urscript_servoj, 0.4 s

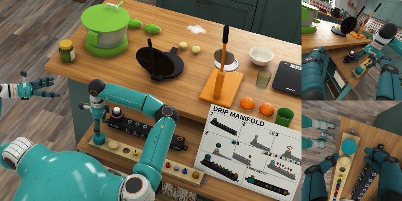R joints 130 29 -70 96 -79 95 -103, 411 92 904, 1 1 -100, 94 33 2, 61, tips 0 -39 145, 12 38 147, -12 39 147. L joints 33 48 59 133 -72 80 -81, 406 301 1054, 65 -75 -14, -68 -65 33, 126, tips 0 75 145, 12 -74 147, -12 -74 147. Torso joints 336. Base. Camera -696 -577 2365, 66 26 -71, 40 -92 3
servoj([2.2686, 0.5068, -1.2279, 1.6755, -1.3835, 1.6589, -1.7902]) # right
rq_move(132) # right
set_thumb([0.000, -0.039, 0.145]) # right
set_index([0.012, 0.038, 0.147]) # right
set_middle([-0.012, 0.039, 0.147]) # right
servoj([0.5808, 0.8419, 1.0278, 2.3247, -1.2517, 1.3995, -1.4200]) # left
rq_move(0) # left
set_thumb([0.000, 0.075, 0.145]) # left
set_index([0.012, -0.074, 0.147]) # left
set_middle([-0.012, -0.074, 0.147]) # left
set_torso([0.336])
set_base([0.000, 0.000, 0.0000])

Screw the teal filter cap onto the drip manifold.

servoj([2.2342, 0.4958, -1.2491, 1.7180, -1.4118, 1.6302, -1.7672]) # right
rq_move(130) # right
set_thumb([0.000, -0.040, 0.145]) # right
set_index([0.012, 0.039, 0.147]) # right
set_middle([-0.012, 0.040, 0.147]) # right
